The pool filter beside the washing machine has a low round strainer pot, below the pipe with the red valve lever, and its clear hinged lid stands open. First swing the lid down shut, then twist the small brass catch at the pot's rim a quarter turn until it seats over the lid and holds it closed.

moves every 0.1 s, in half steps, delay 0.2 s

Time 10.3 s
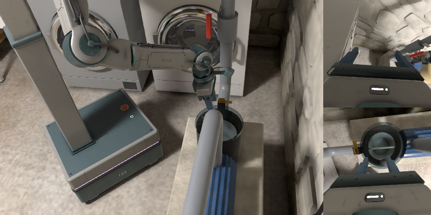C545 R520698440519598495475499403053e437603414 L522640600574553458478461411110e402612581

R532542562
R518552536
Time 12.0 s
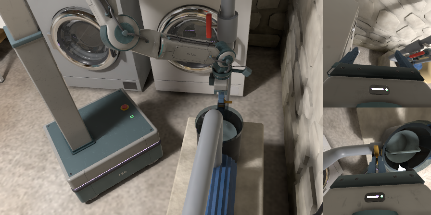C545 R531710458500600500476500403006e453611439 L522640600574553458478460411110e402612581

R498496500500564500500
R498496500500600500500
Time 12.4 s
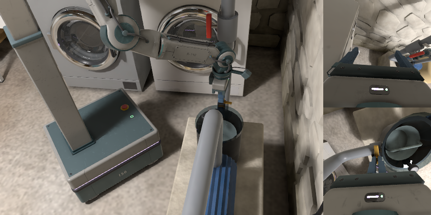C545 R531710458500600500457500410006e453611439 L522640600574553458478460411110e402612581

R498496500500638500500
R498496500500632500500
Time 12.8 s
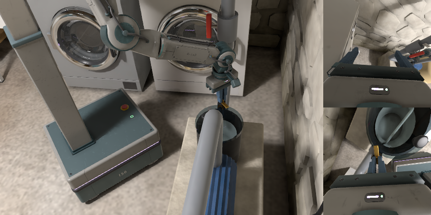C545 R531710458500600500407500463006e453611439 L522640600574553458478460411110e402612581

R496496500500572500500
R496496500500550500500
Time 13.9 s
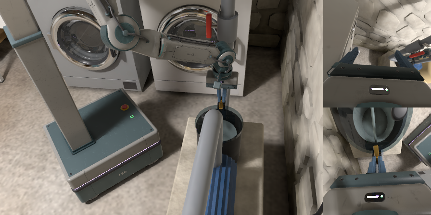C545 R531710458500600500403500525006e453611439 L522640600574553458478460411110e402612581

R498496500500500500500
hold
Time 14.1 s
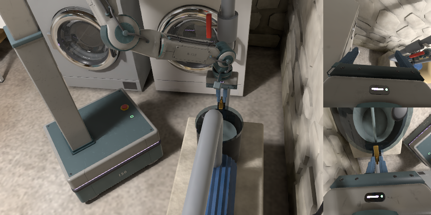C545 R531710458500600500403500525023e453611439 L522640600574553458478460411110e402612581

R498494502500500500512
R498476502
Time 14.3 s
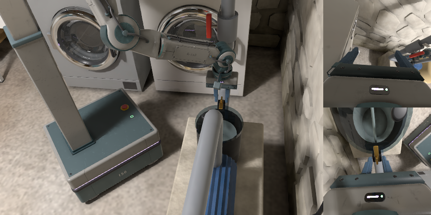C545 R531710458500600500403500525028e453611439 L522640600574553458478460411110e402612581

R496454500500500498540
R490422497497500490500
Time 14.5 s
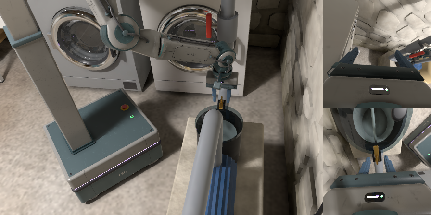C545 R531709458500600500403500525040e453611439 L522640600574553458478460411110e402612581

R482398496496500481500
R469386493495500473500
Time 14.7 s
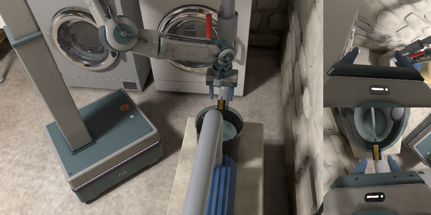C545 R531706458500600500403500525072e452611437 L522640600574553458478460411110e402612581

R459382491495500469500
R443388490494498467500
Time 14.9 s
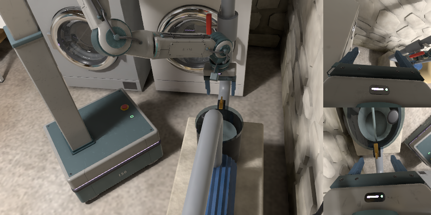C545 R530700457504600499403504525080e448610431 L523640600574553458478460411110e402612581

R435398489496498467500
R433416489495498471500
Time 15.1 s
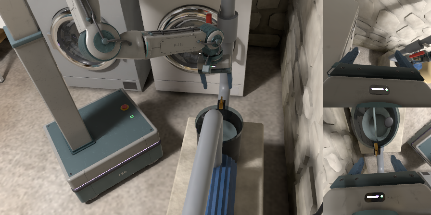C545 R526688456515599497404515525080e442607422 L522640600574553458478460411110e402612581

R439434489496500477500
R458458493498500486500
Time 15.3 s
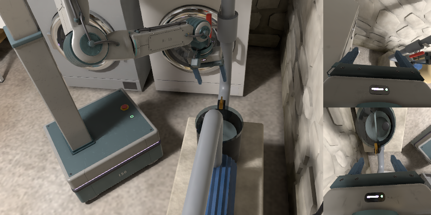C545 R521680455524597495406524524080e435603414 L522640600574553458478460411110e402612581

hold
R492492499
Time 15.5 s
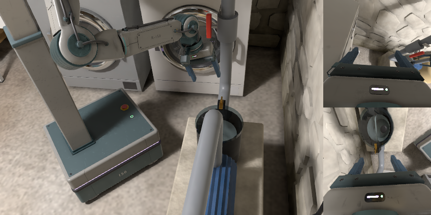C545 R516675454530595494408530524080e430599407 L522640600574553458478460411110e402612581

hold
hold
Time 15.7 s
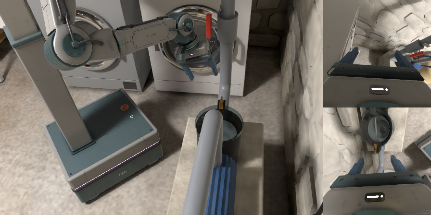C545 R514673454532595494408532523080e428597405 L522640600574553458478460411110e402612581

hold
hold
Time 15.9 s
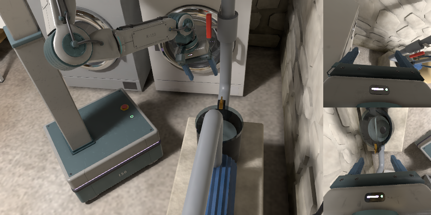C545 R514673454532595493408532523080e427597405 L522640600574553458478460411110e402612581

hold
hold
hold
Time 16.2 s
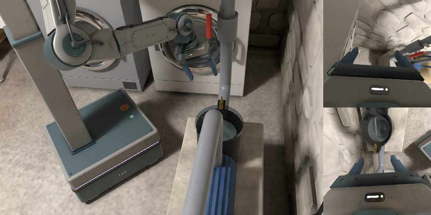C545 R514673454532595494408532523080e427597405 L522640600574553458478460411110e402612581

hold
hold
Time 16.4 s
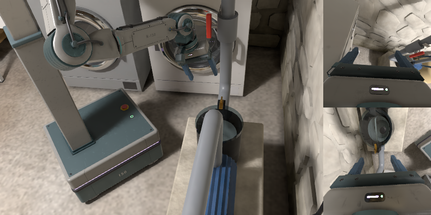C545 R514673454532595494408532523080e427597405 L522640600574553458478460411110e402612581

hold
hold
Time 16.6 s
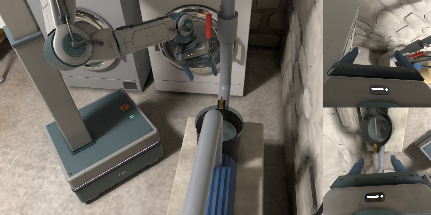C545 R514673454532595493408532523080e427597405 L522640600574553458478460411110e402612581

hold
hold
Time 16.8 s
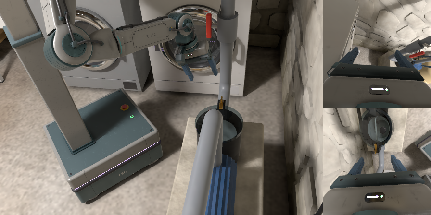C545 R514673454532595494408532523080e427597405 L522640600574553458478460411110e402612581

done
